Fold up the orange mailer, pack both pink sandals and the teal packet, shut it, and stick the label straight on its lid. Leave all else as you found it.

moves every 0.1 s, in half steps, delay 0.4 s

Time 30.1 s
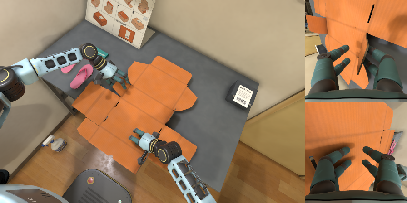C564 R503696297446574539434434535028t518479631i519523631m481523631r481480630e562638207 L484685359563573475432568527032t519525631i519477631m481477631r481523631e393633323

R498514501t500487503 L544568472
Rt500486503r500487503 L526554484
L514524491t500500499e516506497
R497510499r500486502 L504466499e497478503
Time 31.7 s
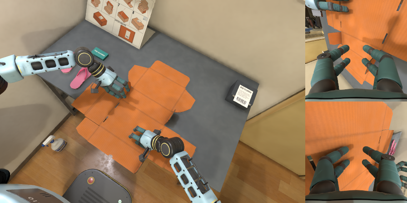C564 R503695298443574535437433539032t519475632i519523631m481523631r481475632e562638209 L481674342563573473433568530029t519523631i519477631m481477631r481523631e379626321

Rt500491501r500490501 L375560398495514497500
Rr500491501 L393576405497512497500
L415586422
L446568448
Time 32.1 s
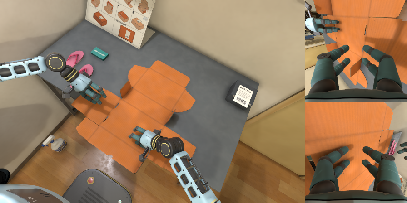C564 R503695298443574535437433539032t519475631i519523631m481523631r481476631e562638209 L456678333563571468437570533029t519523631i519477631m481477631r481523631e357628311

Rt500492501r500491501 L473540473
hold
Rr500492501
hold
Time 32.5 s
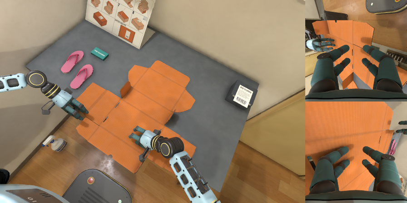C564 R503695298443574535437433539031t519476631i519523631m481523631r481476631e562638209 L438689318562569464441572536029t519523631i519477631m481477631r481523631e343628298

hold
hold
Rt501492502
Rr500492502
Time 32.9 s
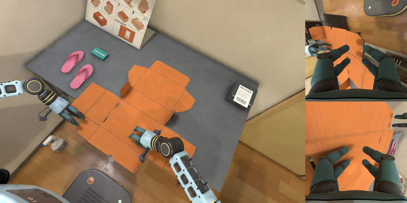C564 R503696298443574535437433539031t519476631i519523631m481523631r481476631e562638209 L434695315562569463441572536029t519523631i519477631m481477631r481523631e342627296

L502500499
Rt500493502
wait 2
L499532503496502495500
L501560502492502488500
L525560486
Rr500492502 L551534470e529514533
L555486466501500502500
L540448475504500507500
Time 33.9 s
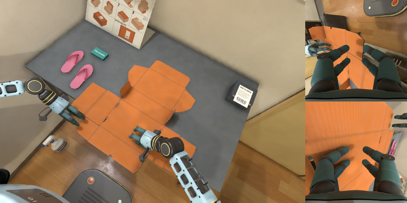C564 R503696298443574535436433539030t519477631i519523631m481523631r481477631e562638209 L434695315562569462441572536029t519523631i519477631m481477631r481523631e342628297

L528422481507500510500
Rr500492501 L529412479510500512500
L545416469510500514500
L563426460509500514500
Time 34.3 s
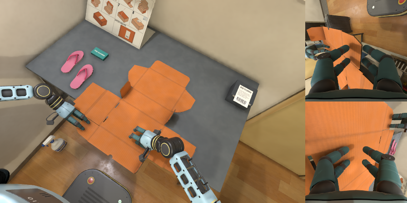C564 R503696298443574535436433539030t519477631i519523631m481523631r481477631e562638209 L440702312565565459445576534029t519523631i519477631m481477631r481523631e346630301

Rt500493501 L577448451505500511500t500500499
L585472444
L587504444t500499499
L583530445
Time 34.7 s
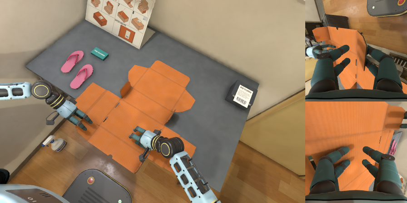C564 R503696298443574535436433539030t519477631i519523631m481523631r481477631e562638209 L445690309560571463440571537030t519523631i519477631m481477631r481524631e345628301

L571556453t500499500r500498500e569520546
L555570462e566524536
L535558477
R497506499 L515528487
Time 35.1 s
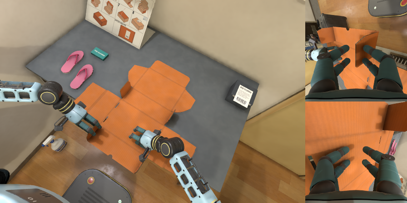C564 R503696298443574535436433539030t519477631i519523631m481523631r481477631e562638209 L458684301556575465437567539030t519524631i519477631m481477631r481524631e353628308

R497494499 L501470497
R502480506499496498500 L495420504r500501500
R521472540496478495500 L490386516
R539470578494456487500 L478380530r500502500
